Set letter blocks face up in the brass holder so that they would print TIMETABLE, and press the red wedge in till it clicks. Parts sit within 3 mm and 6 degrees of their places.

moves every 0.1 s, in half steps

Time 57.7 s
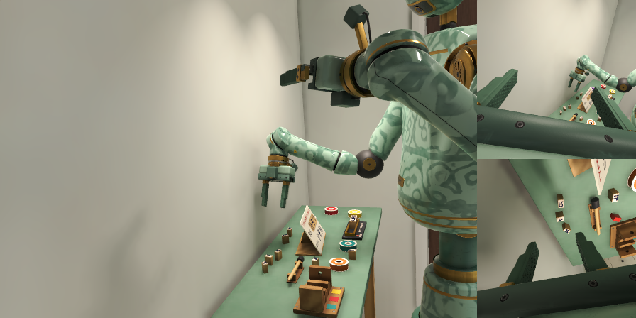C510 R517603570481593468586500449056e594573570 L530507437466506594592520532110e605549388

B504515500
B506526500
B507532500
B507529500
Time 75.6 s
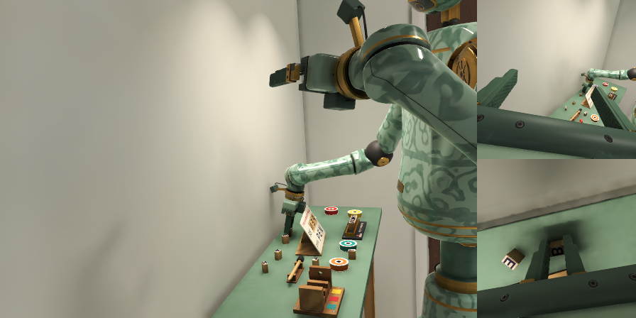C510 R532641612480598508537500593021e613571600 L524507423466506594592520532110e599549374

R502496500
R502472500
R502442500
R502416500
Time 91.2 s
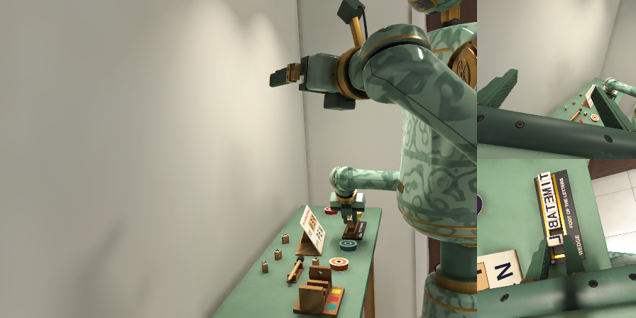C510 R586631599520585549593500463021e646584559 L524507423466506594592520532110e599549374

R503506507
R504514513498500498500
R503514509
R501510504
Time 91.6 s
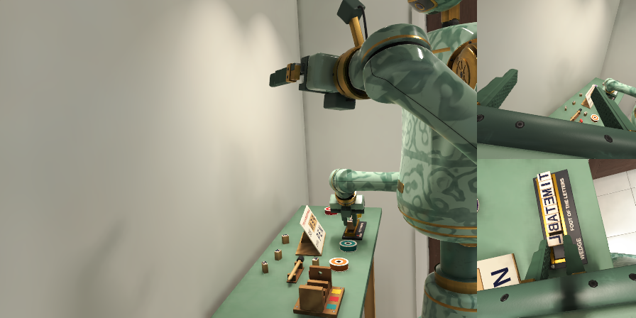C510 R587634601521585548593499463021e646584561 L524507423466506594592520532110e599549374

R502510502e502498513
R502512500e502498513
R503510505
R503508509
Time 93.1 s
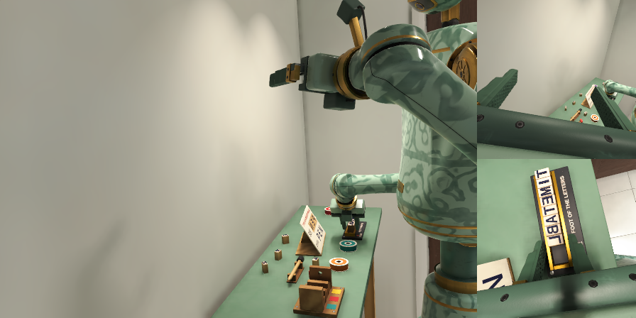C510 R588638602521585549593499463034e647584564 L524507423466506594592520532110e599549374

Re498502479
R500498500e494504464
R500480500e495502469
R500454500
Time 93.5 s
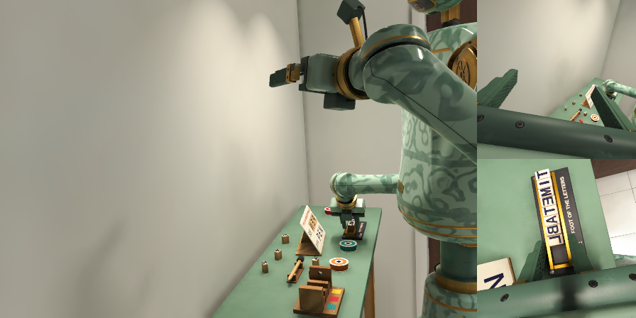C510 R588636602521585549593499463034e646584559 L524507423466506594592520532110e599549374

R500430498
R500410500e485502471
R488404498e470504487
R468410494e448506497
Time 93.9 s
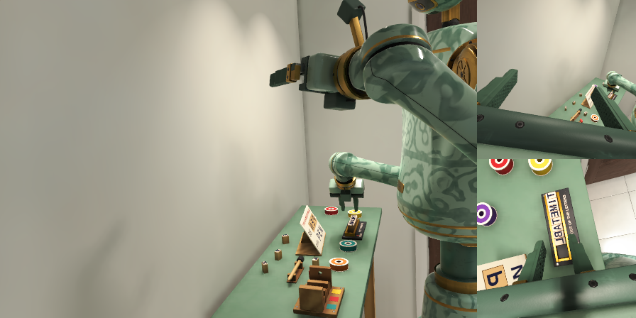C510 R587620602520585548593499463034e642585553 L524507423466506594592520532110e599549374

R443432492496492499500e428506503
R421458488488482498500e418504506
R409478486484474497500
R407492485484470499500
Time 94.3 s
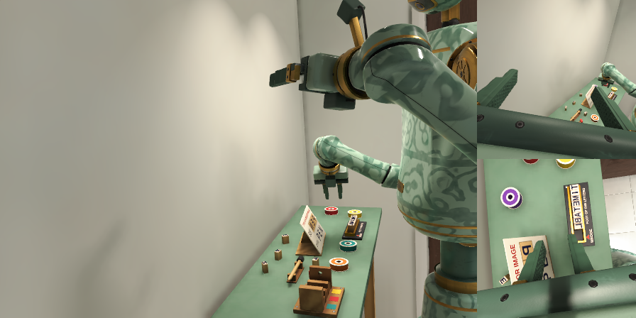C510 R570607599516588544597495475034e625585554 L524507423466506594592520532110e599549374

R412498482482470497500e427492499
R416500483482470497500e429488500
R416502481482468497500e435486509
R418500481485468495500e436482517
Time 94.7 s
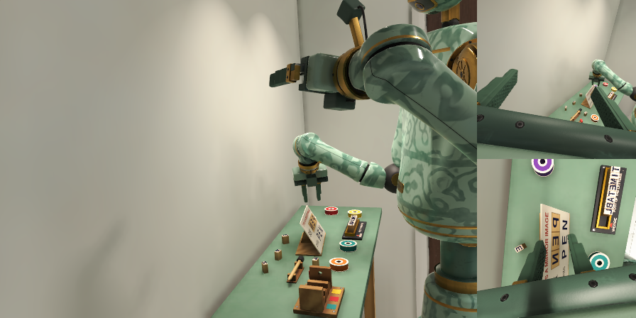C510 R551607595509593534600491499034e609583555 L524507423466506594592520532110e599549374

R420504482485470493500e437480521
R422510480485470493500e440476528
R434532484487476494500e460482540
R449562491492488497500
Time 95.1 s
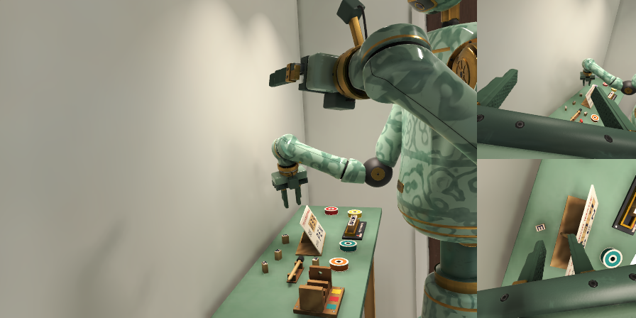C510 R534611591508596526597486522034e597578561 L524507423466506594592520532110e599549374

R470576499498496500500
R486572501
R493564503
R493556505
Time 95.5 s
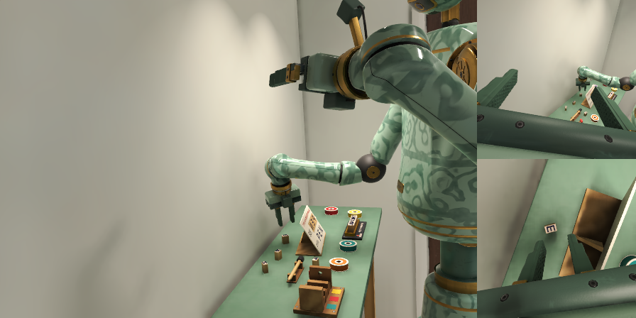C510 R529625591509596525596485524034e596577569 L524507423466506594592520532110e599549374

R495536505
hold
R502502500
hold
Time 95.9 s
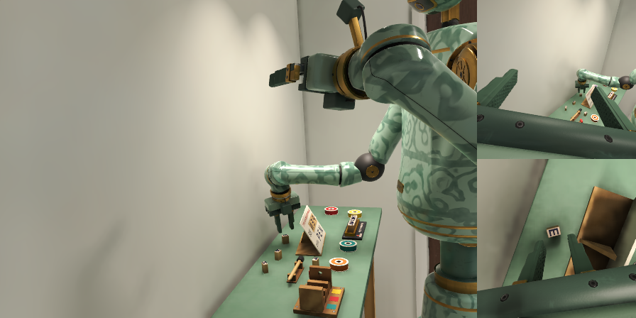C510 R528631592508596525596486524034e595576571 L524507423466506594592520532110e599549374

hold
R499510504500498500500
R499524508e498496520
R498530510500498500500e498494522
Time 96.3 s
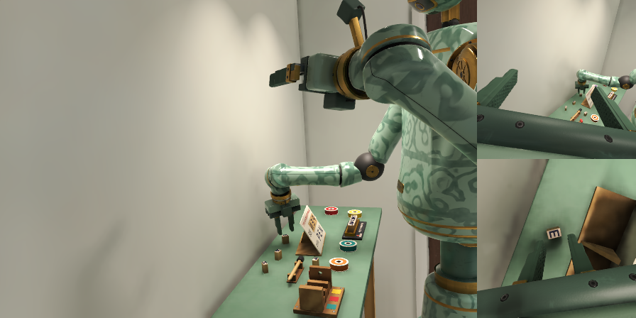C510 R528633592508596525596486525034e595576573 L524507423466506594592520532110e599549374

R499532508
R501526504500498502500
R502516502
R502508500
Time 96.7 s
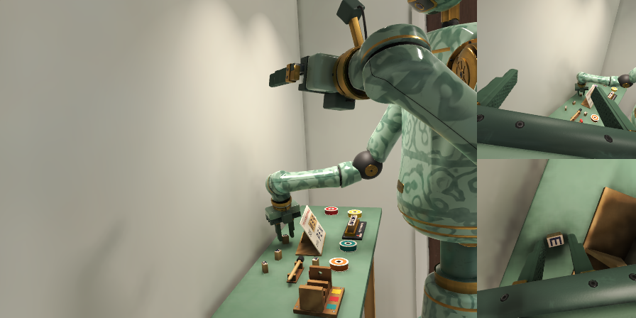C510 R528639593507596525596486526034e595575575 L524507423466506594592520532110e599549374

R502504500
hold
hold
R500498500500500500466
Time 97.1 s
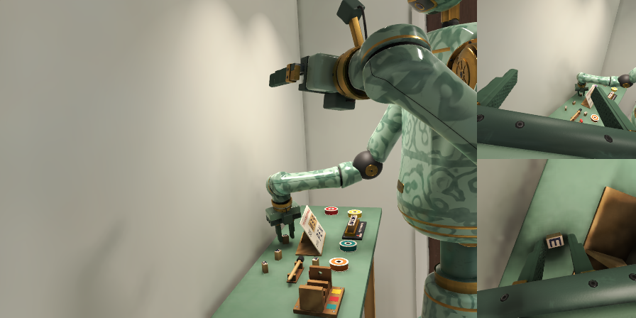C510 R528640594507596525596486526034e595575575 L524507423466506594592520532110e599549374

hold
hold
hold
R502494500
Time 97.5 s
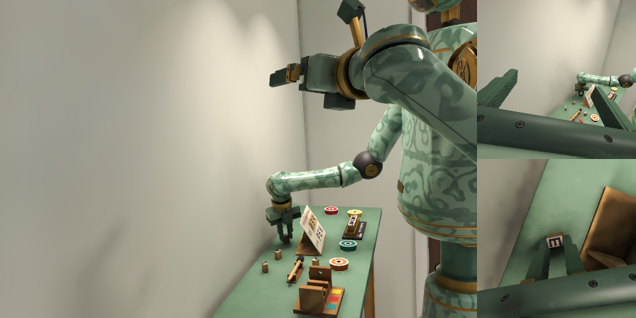C510 R528640594507596525596486526021e595575575 L524507423466506594592520532110e599549374

R504472499
R509450495
R511440494
R513436496500500498500
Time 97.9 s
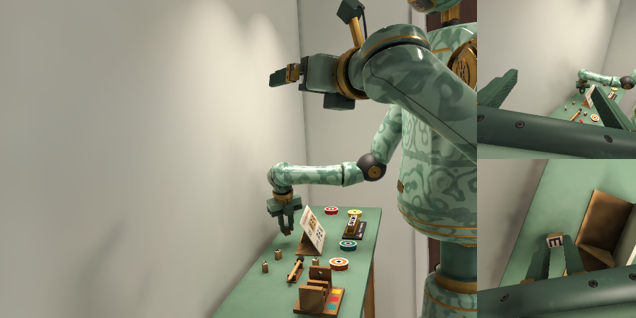C510 R530631593506597525596487526021e598577573 L524507423466506594592520532110e599549374

R509434497
R511430498
R520418500500500500500
R538418503501502504500e512508455
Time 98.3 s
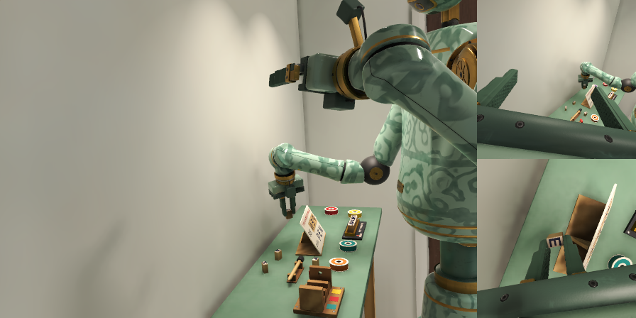C510 R532614592506597525596487526021e598578565 L524507423466506594592520532110e599549374

R560446507504510511500e543520465
R574474509505520517500e569528476
R577490512504526521500
R573498511502530521500
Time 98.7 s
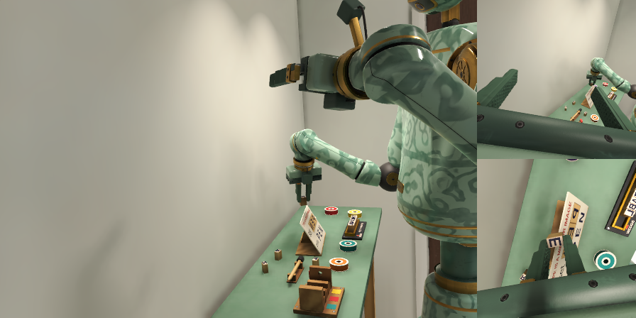C510 R545607594498596527599497516021e611583559 L524507423466506594592520532110e599549374

R572500509503532519500
R576502507503532517500
R588506508500534514500e586504483
R594514507498536510500e589498481
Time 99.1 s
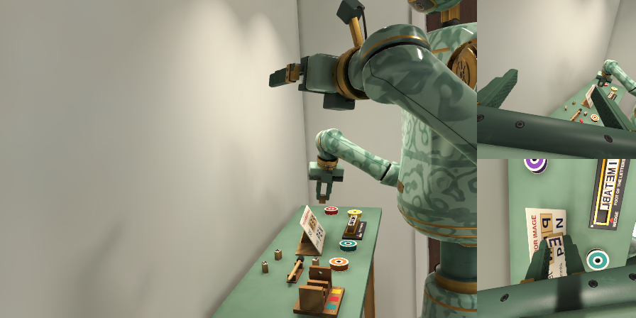C510 R565607596491595530598513488021e630586555 L524507423466506594592520532110e599549374

R592534506495534503500e584494483
R584556505493530495500e573490489
R563580501490522488500e549492501
R538590501489514484500e522496512
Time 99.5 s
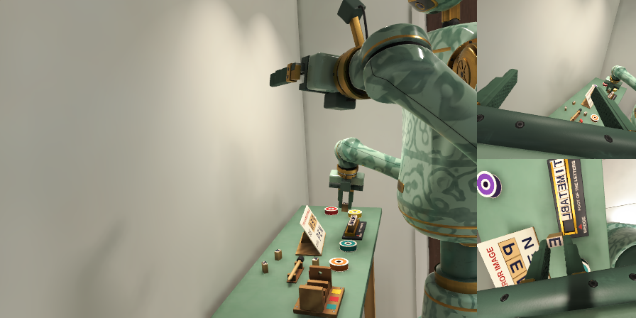C510 R583619597500596527593509465021e646584553 L524507423466506594592520532110e599549374

R518580499488506486500e505500517
R506560499491500492500
R500530498496500497500
hold
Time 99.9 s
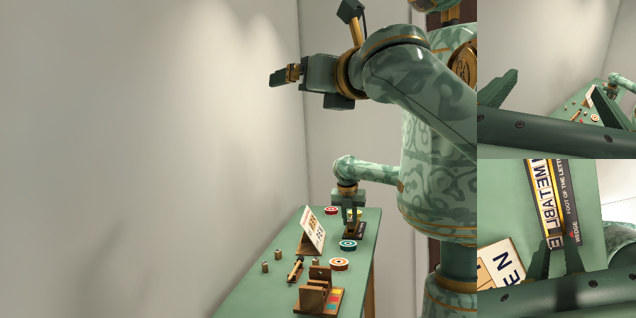C510 R585633596508597521593500462021e647584556 L524507424466507594592520532110e599549374

R500498500
hold
R500500502
R501506504500498500500
R503510507
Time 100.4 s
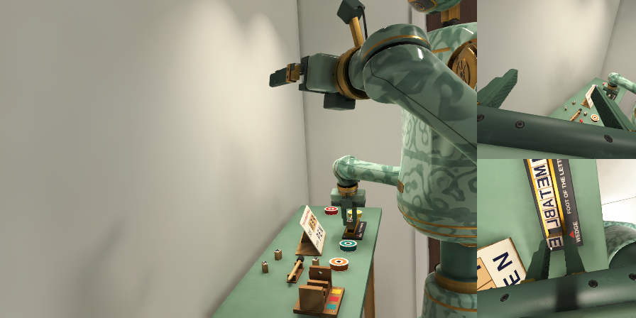C510 R585633597508597521593500463021e647584557 L524507423466506594592520532110e599549374

R503510507
R501508504
R500510502
R502512500
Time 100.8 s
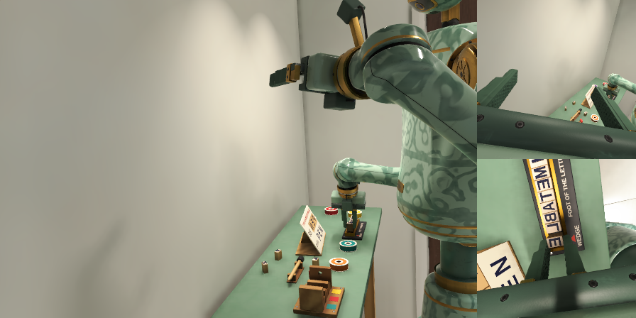C510 R586635598508597521593500463021e647584558 L524507423466506594592520532110e599549374

R503510505
R503508509
R501508506
R502508502
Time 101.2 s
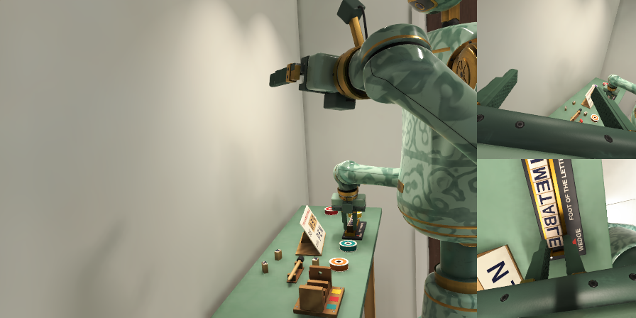C510 R586637599508597521593500463021e648584560 L524507423466506594592520532110e599549374

hold
hold
hold
R500502500500500500513
hold
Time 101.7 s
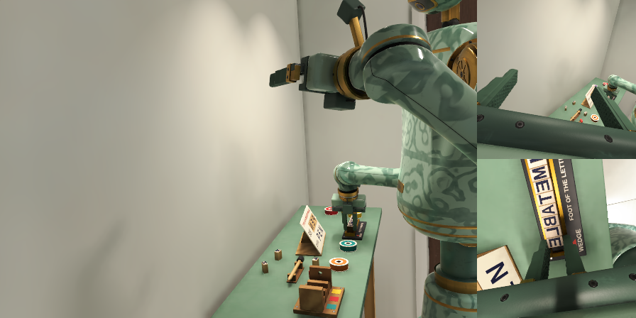C510 R586638599508597521593500463029e648584560 L524507423466506594592520532110e599549374

hold
hold
R500490500
R500466500e497500493
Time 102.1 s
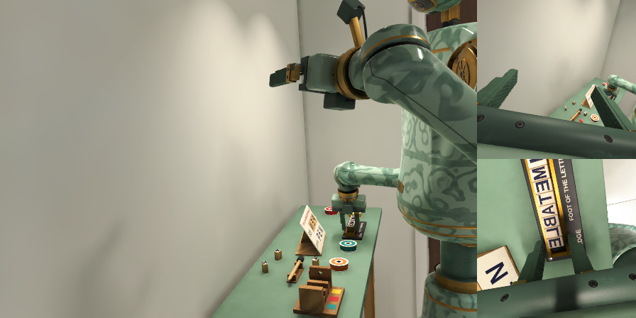C510 R586638599508597521593500463034e648584560 L524507423466506594592520532110e599549374

R497450493500494500500
R489456480502480498500
R481472468504468499500
R480486466506464499500
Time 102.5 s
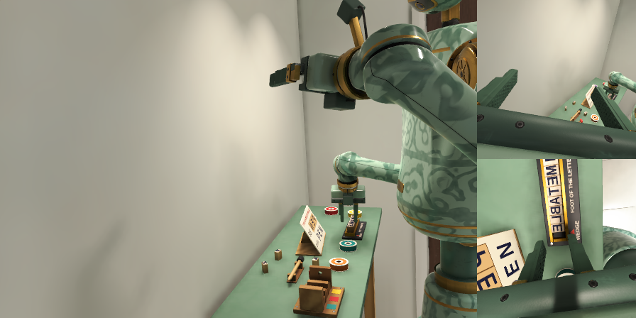C510 R584629595505597524597501477034e648584558 L524507423466506594592520532110e599549374

R480496466506462499500e512498522
R478500466504462499500e510498526
R478500466504464499500e506498523
R478500466504464501500e506496525
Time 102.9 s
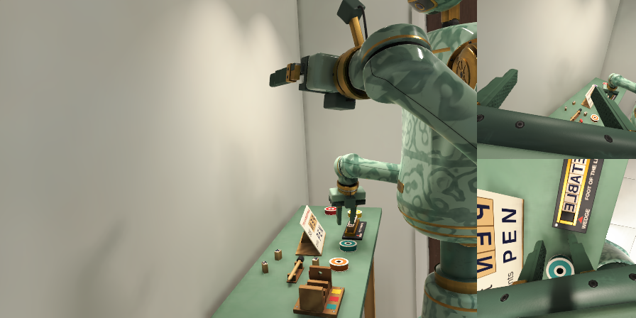C510 R579628588499596528600500502034e651583562 L524507423466506594592520532110e599549374

R478500464504464501500e503496527
R478500464504464501500
R476500465504462501500
R476500463504462503500
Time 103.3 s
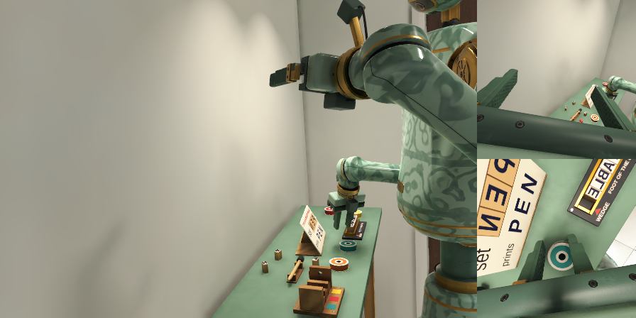C510 R573628579489595530594500534034e651582568 L524507423466506594592520532110e599549374

R478500464506464503500
R478498464504464503500
R476498463504464503500e486498532
R476500463504464503500
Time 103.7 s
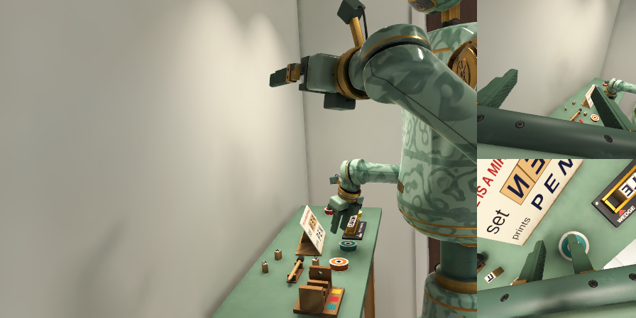C510 R568628571479593529581500559034e649582574 L524507423466506594592520532110e599549374

R476500463504464503500
R476500461503464505500
R478498462503462505500
R478498462501462504500
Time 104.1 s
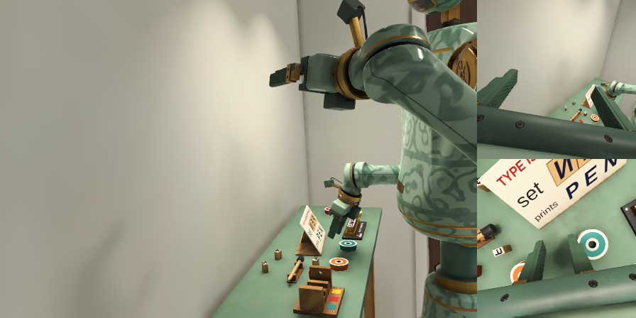C510 R563628563470592525564500577034e645581579 L524507423466506594592520532110e599549374

R476498461501464504500e474494530
R476500461501464504500
R478500462501464504500
R478498462501464504500
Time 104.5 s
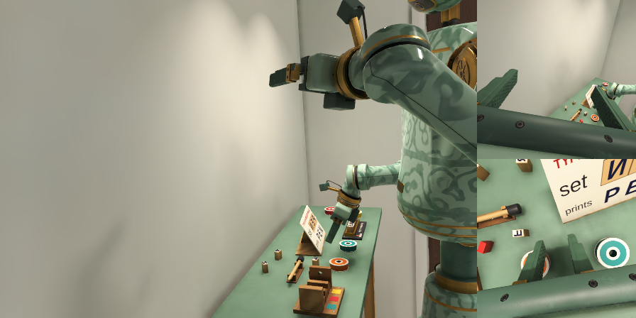C510 R557628553460590516536500593034e640580585 L524507423466506594592520532110e599549374

R478498462501462504500
R478500462501462504500
R479498460499464504500
R479498460499464504500
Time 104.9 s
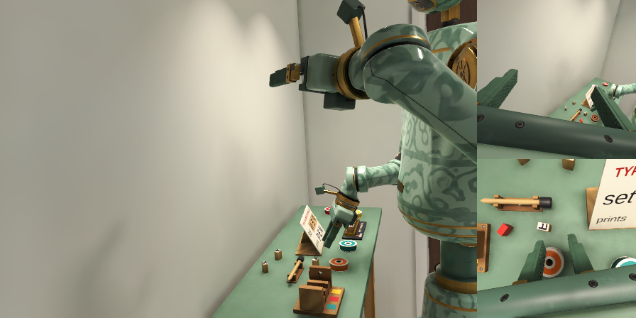C510 R552628545454589504508500600034e633580589 L524507423466506594592520532110e599549374

R479498460499464506500
R481498458499464506500e464490520
R481500458499462504500e460490519
R481500460497462504500
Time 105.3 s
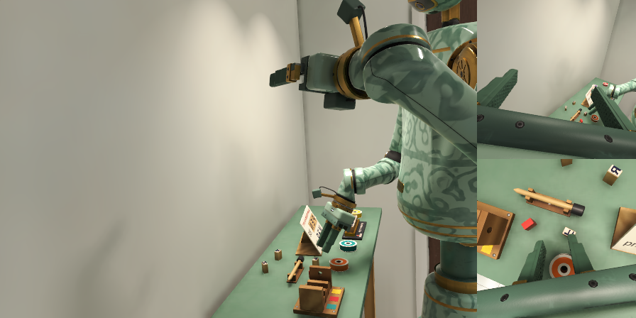C510 R548628535452587491480499598034e625578592 L524507423466506594592520532110e599549374

R481498460497464506500
R481498460497464506500
R482504462497466504500
R485514469497472504500
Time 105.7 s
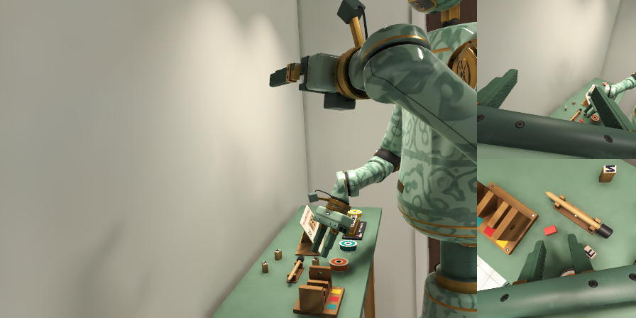C510 R543628526453585476454500589034e617576594 L524507423466506594592520532110e599549374

R490518478498480502500
hold
R500500498500498500500
hold
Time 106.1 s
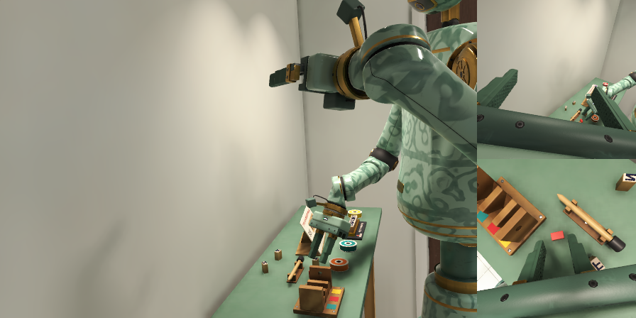C510 R542630523455584471446500584034e614576594 L524507423466506594592520532110e599549374

R500500500
R498504500
R493516495500500502500
R489528492
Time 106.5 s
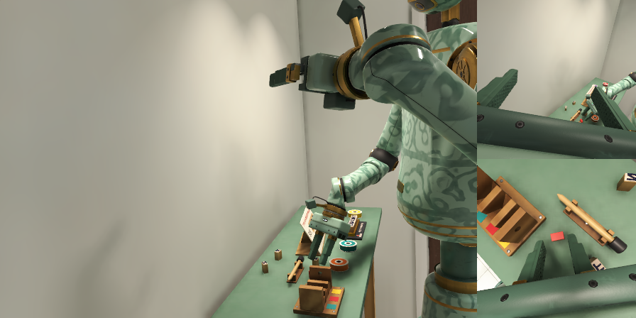C510 R541632523455584471446500584034e614576593 L524507423466506594592520532110e599549374

R491532494
R492528497
R496520499
R500512500
